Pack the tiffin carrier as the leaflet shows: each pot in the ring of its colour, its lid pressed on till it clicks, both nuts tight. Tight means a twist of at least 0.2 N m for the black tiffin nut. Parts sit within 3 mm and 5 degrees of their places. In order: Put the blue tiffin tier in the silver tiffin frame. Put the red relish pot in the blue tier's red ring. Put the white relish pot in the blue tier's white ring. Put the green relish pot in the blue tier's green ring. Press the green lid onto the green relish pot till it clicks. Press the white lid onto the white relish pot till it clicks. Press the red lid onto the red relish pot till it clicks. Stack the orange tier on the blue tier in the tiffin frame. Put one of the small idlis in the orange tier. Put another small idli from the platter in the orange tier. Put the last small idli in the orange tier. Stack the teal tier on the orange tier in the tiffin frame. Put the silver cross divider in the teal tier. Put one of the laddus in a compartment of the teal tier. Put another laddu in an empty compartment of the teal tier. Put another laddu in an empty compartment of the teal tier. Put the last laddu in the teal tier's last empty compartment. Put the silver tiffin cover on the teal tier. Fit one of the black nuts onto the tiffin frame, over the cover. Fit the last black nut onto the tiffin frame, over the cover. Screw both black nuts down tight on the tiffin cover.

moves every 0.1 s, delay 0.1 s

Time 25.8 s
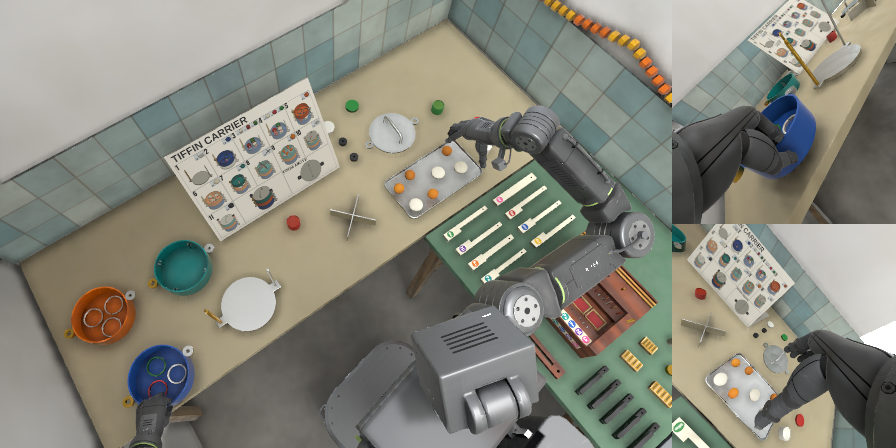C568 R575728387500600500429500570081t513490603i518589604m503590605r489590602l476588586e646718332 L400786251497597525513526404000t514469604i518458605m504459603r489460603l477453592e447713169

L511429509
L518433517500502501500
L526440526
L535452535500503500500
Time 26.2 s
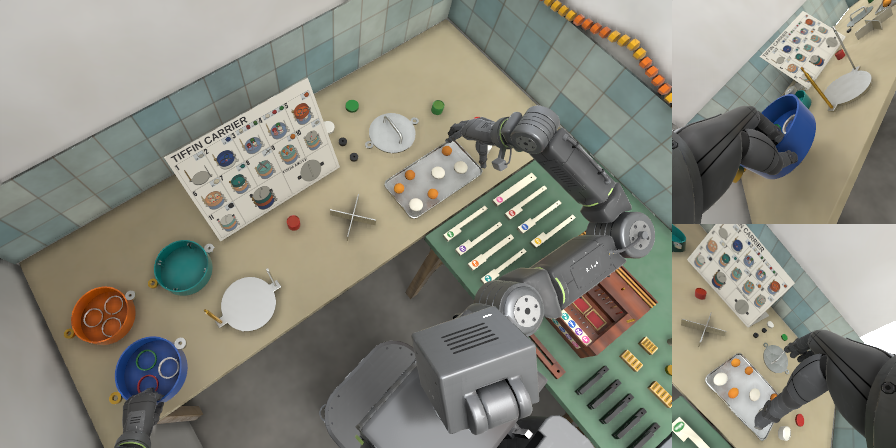C568 R575728387500600500429500570081t513490603i518589604m503590605r489590602l476588586e646718332 L404764254496597525512525404000t515468604i518458605m504459603r489460603l477453592e450709165

L542464542501503500500
L548478547501504499500
L550488549501504500500
L552496551501504500500
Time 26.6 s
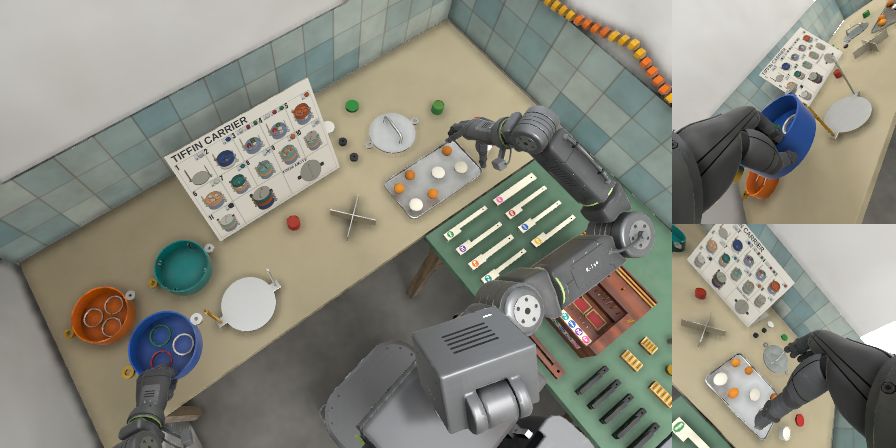C568 R575728387500600500429500570081t513490603i518589604m503590605r489590602l476588586e646718332 L417753268497597525509525403000t515468604i518458605m504459603r489460603l477453592e447710168

L552500551501504500500
L552502551501504500500
L550504549501504500500
L545509544501504500500
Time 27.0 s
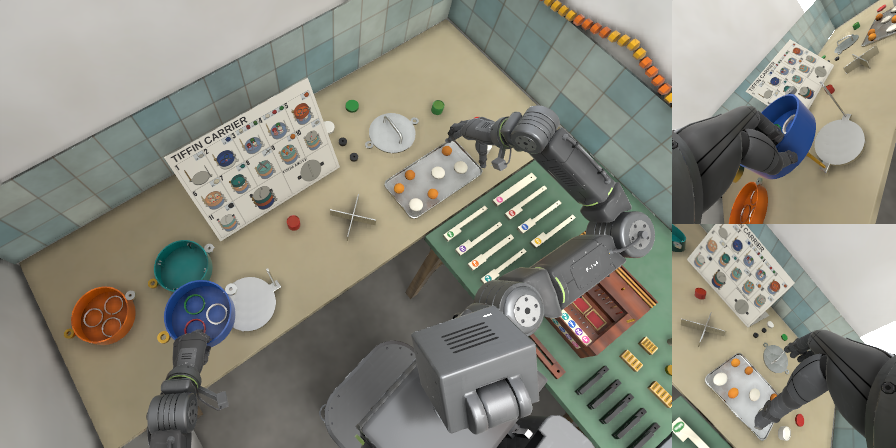C568 R575728387500600500429500570081t513490603i518589604m503590605r489590602l476588586e646718332 L434754285498597524504524403000t515468604i518458605m504459603r489460603l477453592e439715180

L537516536
L525522523501502500500
L514523512
L506517503
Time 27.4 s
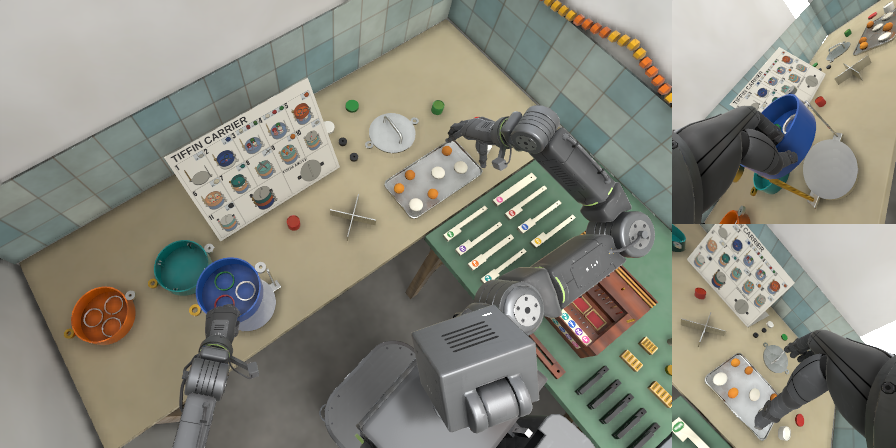C568 R576728388500600500429500570081t513490603i518589604m503590605r489590602l476588586e646718332 L445759297499597524501524403000t515468604i518458605m504459603r489460603l477453592e435720190

L502509500
hold
hold
hold
